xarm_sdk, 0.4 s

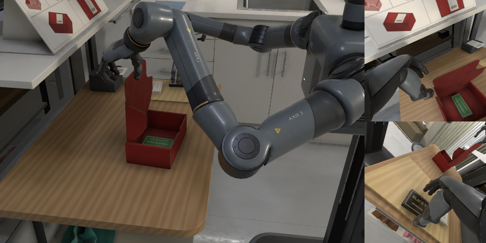R 552 -489 825, 11 2 -99, -5 100 1, 79, tips 17 -1 124, 28 94 125, 6 94 125, -17 94 121. L 634 88 1080, -4 -34 -94, -99 11 0, 43, tips 17 -17 123, 26 -77 125, 6 -77 124, -15 -77 121. Base. Camera 372 998 1487, 10 -85 -51, -99 -12 1
right.set_servo_cartesian([551.9, -488.5, 824.7, 179.3, 6.3, -177.0])
right.set_gripper_position(699)
right.move_thumb(16.9, -1.5, 123.8)
right.move_index(27.9, 93.9, 125.0)
right.move_middle(5.6, 93.9, 125.2)
right.move_ring(-16.8, 94.5, 121.4)
left.set_servo_cartesian([633.6, 88.1, 1080.5, -180.0, -19.9, -96.5])
left.set_gripper_position(383)
left.move_thumb(17.0, -16.9, 123.5)
left.move_index(26.2, -76.6, 125.0)
left.move_middle(5.6, -76.5, 124.2)
left.move_ring(-15.3, -76.8, 120.8)
base.move(0.0, 0.0, 0.0)

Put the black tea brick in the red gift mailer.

right.set_servo_cartesian([552.2, -488.8, 806.0, 179.4, 6.5, -177.0])
right.set_gripper_position(700)
right.move_thumb(17.0, -1.5, 123.8)
right.move_index(27.8, 94.1, 124.9)
right.move_middle(5.6, 93.7, 125.2)
right.move_ring(-16.7, 94.3, 121.4)
left.set_servo_cartesian([633.0, 88.6, 1080.8, -180.0, -19.9, -96.5])
left.set_gripper_position(384)
left.move_thumb(17.0, -16.4, 123.0)
left.move_index(25.8, -76.8, 125.0)
left.move_ring(-15.7, -77.5, 120.7)
